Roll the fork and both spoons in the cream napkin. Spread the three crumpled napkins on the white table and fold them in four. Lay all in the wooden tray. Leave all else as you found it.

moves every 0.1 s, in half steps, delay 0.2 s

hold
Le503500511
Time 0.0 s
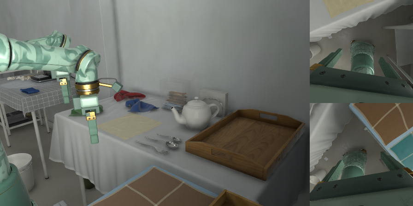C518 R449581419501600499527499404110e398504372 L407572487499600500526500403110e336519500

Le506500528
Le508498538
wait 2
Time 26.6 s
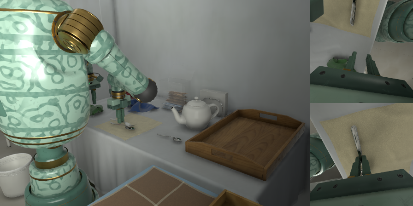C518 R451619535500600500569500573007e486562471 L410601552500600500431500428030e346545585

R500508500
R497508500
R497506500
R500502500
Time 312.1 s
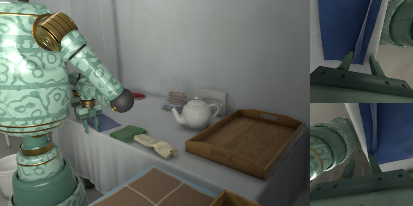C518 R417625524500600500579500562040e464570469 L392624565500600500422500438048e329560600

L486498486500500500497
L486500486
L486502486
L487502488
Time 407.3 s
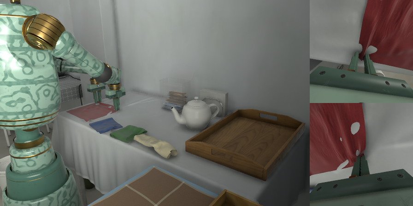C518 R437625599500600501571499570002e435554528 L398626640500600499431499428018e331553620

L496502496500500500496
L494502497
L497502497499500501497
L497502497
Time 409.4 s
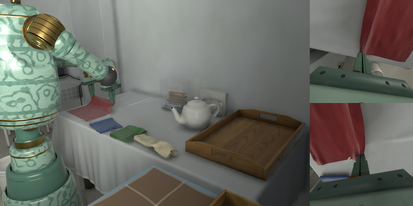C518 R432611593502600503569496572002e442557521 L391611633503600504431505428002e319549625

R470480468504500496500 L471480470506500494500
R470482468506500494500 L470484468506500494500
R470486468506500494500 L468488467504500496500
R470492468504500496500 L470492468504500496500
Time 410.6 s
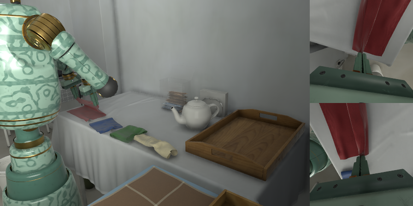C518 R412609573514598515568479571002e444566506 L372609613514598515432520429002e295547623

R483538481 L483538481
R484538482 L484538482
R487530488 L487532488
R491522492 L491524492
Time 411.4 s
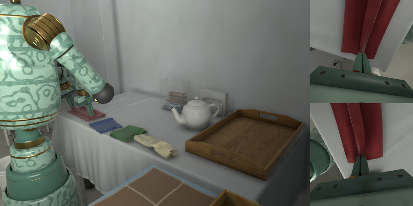C518 R407620567514598515568480571002e440571500 L366621607514598515432520429002e291551619

R500500497 L500504500497500503500
R498500496499500501500 L500508500492500506500
R496502496497500503500 L500514500487500510500
R497502497494500503510 L500518500486500514500
R497498497493500504500 L500516500488500513500
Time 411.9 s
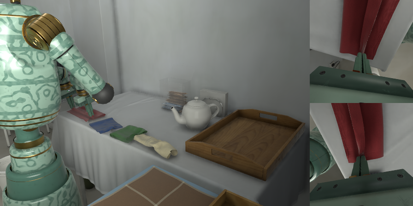C518 R406620567513598514568481571002e440571500 L366622607511599511432515429002e292551619

R500494500494500506515 L500510500492500509500
R499494501492500509500 L501504499496500504500
R500496503490500510515
R500496506490500510500 L499500499
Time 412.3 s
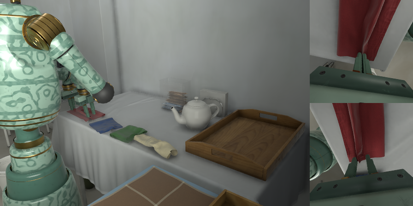C518 R406620567510599510568486572027e440570501 L366625607503600503431504428002e296552620

R500496508490500510514
R500496508490500507500
R499496504493500507500
R499498501
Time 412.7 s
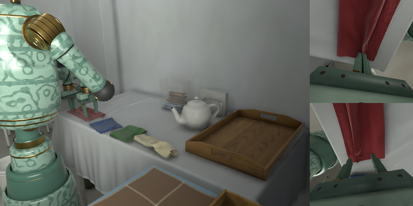C518 R406619568502600502569497572056e440569504 L366625607503600503431504428002e296552620

hold
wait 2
L500500500
hold
L500502500
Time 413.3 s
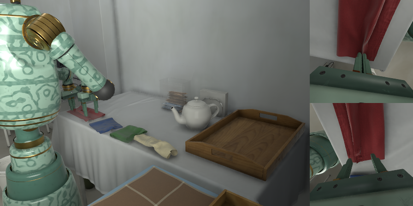C518 R406619569500600500569500572056e440569505 L366625607503600503431504428002e296552620

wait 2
R497504497
R497510494
R494516492
R493518487
R491518486
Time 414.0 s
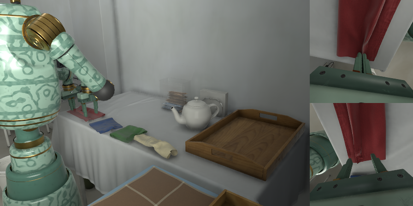C518 R406620568500600500569500572056e440569505 L366626607503600503431504428002e296552620

R490514487
R490508490
R491504492
R493502490
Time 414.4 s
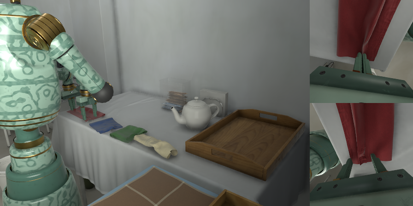C518 R404624565500600500569500572056e439571502 L366626607503600503431504428002e296552620

R493500490
R491498492
R493498493
R494496494
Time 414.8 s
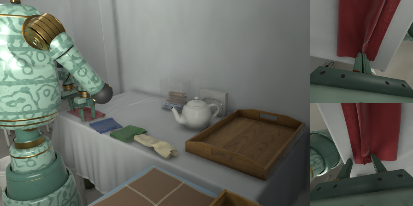C518 R402625564500600500569500572056e439571501 L366626607503600503431504428002e296552620

R496494493
R496492493
R494490494
R493490493
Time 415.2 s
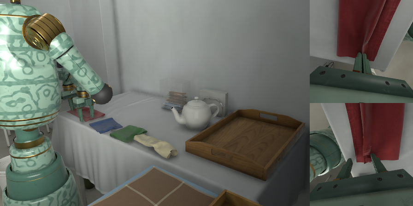C518 R401624562500600500569500572056e438572501 L366626607503600503431504428002e296552620

R491492492
R491494492
R493496493
hold
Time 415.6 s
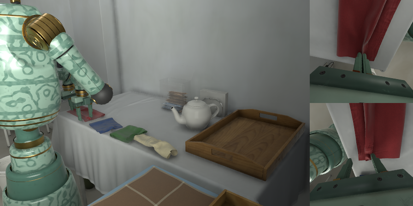C518 R400622561500600500569500572056e439572500 L366626607503600503431504428002e296552620

R499498499
hold
hold
R497500497500500500497
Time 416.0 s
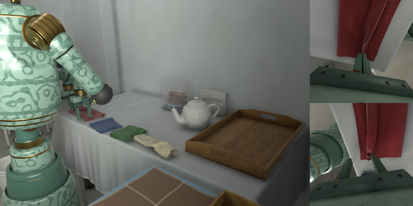C518 R399621560500600500569500572056e439572500 L366626607503600503431504428002e296552620

R494500494500500500494
R493500490
R491502489
R488504489
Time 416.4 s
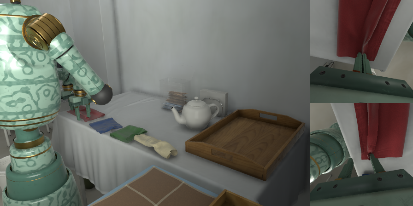C518 R398621559500600500569500572050e438572500 L366626607503600503431504428002e296552620

R488504489
R488504489
R490506490500500500497
R490506490
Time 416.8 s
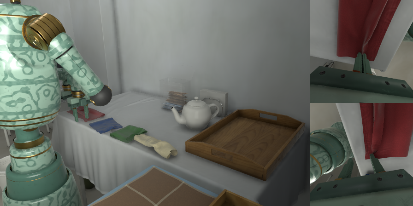C518 R396622557500600500569500572050e438573499 L366626607503600503431504428002e296552620

R491506492500500500497
R494506492
R496506493
hold
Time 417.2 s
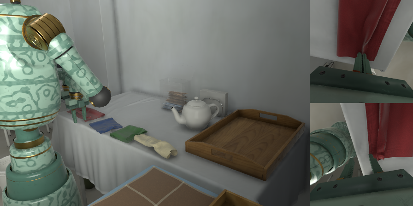C518 R394624555500600500569500572044e437573497 L366626607503600503431504428002e296552620

hold
hold
R500490500500500500503
R500480500500500500506
R501474501
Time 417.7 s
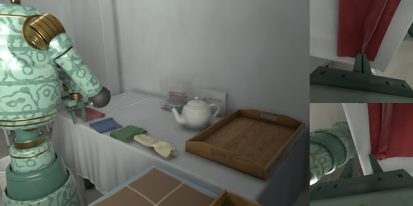C518 R393624554500600500569500572044e437574497 L366626607503600503431504428002e296552620

R503474506500500500503
R513480515
R525488526499500499503
R533494535
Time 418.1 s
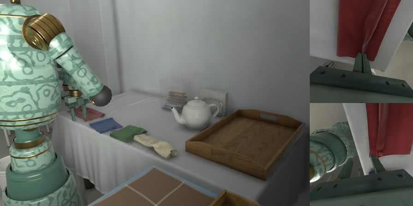C518 R394620555500600501569500572053e438573498 L366626607503600503431504428002e296552620

R536498537e503492514
R528506529
R519516518
R513522512
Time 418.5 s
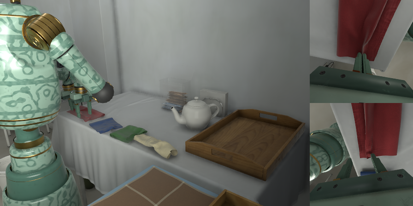C518 R400618561500600500569500572056e440570502 L366626607503600503431504428002e296552620

R507522507
R501516501
R498512496
R497508492
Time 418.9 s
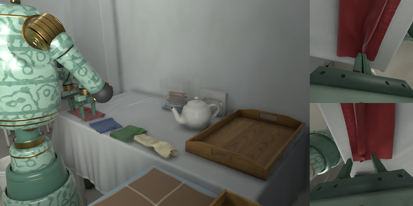C518 R403622564500600500569500572056e439571502 L366626607503600503431504428002e296552620

R496504490
R493502490
R491500489
R490500487
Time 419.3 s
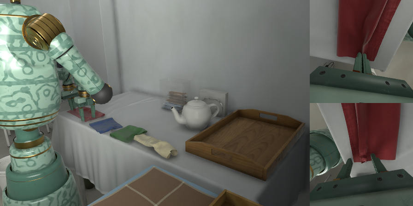C518 R403624563500600500569500572056e438571501 L366626607503600503431504428002e296552620

R487500485500500500497
R485500483
R486498486
R487498488
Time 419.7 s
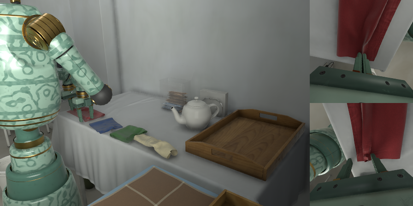C518 R400624561500600500569500572054e438572499 L366626607503600503431504428002e296552620

R487500488500500500497
R488500486
R487500488
R488500489
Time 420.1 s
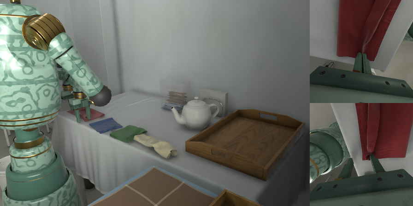C518 R398624558500600500569500572050e437573498 L366626607503600503431504428002e296552620

R490500490499500501496
R494500492
R494500494500500500500
R496504496
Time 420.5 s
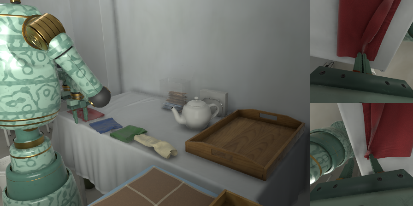C518 R395624555500600500569500572046e437574497 L366626607503600503431504428002e296552620

R497506497
R499506499
hold
hold
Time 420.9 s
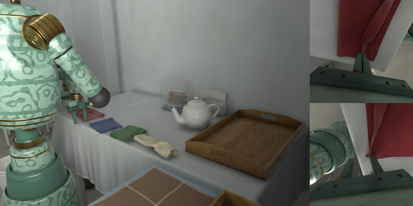C518 R394625554500600500569500572046e436574496 L366626607503600503431504428002e296552620

hold
L497496500
L497488497501500499500
L497482497503500497500
L499482499503500497510
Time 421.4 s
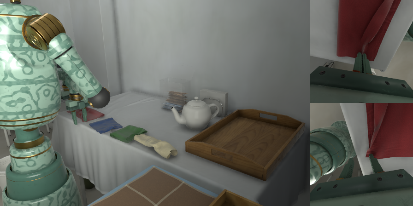C518 R394625554500600500569500572046e436574496 L366625607503600503431504428002e296552620

L500484500
L500488500499500501522
L501492499496500504500
L501492499496500504514
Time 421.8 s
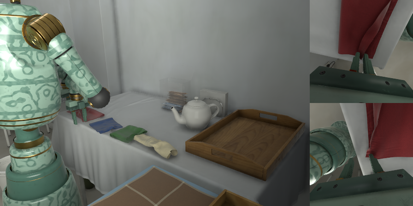C518 R394625554500600500569500572046e436574496 L366622607504600505431506428012e295551620

L504492498496500504500
L506494497496500504515
L506496497
L504498498499500501500
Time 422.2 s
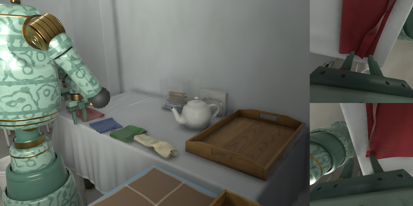C518 R394625554500600500569500572046e436574496 L366620607502600502431502428041e296550621

hold
hold
hold
hold
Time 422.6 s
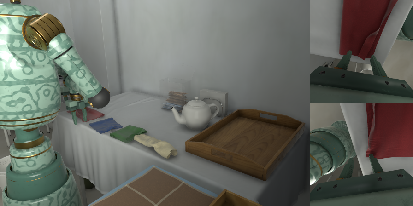C518 R394625554500600500569500572046e436574496 L367620606500600501431500428056e298550621

L499504499
L499508499
L497514497
L496518496
L494518494
L494514494
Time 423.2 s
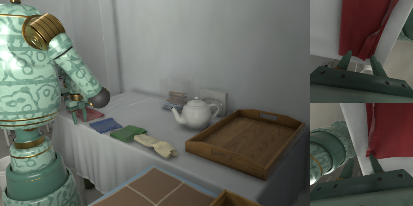C518 R394625554500600500569500572046e436574496 L367622606500600501431500428056e298551621

L494506492
L491502489
L487500488
L486500486
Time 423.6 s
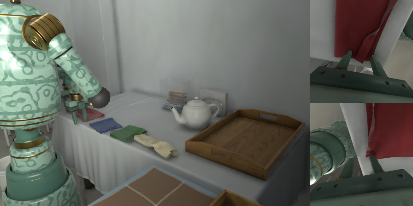C518 R394625554500600500569500572046e436574496 L366624605500600500431500428056e297552620

L485500483
L484500482
L484498485
L484500485500500500496
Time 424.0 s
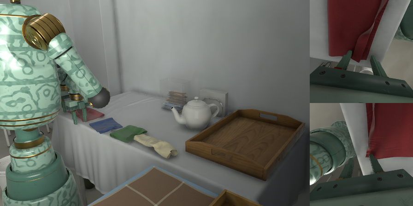C518 R394625554500600500569500572046e436574496 L363625602500600501431500428056e295552619

L487500485
L488500486
L488500489
L488500489499500501496
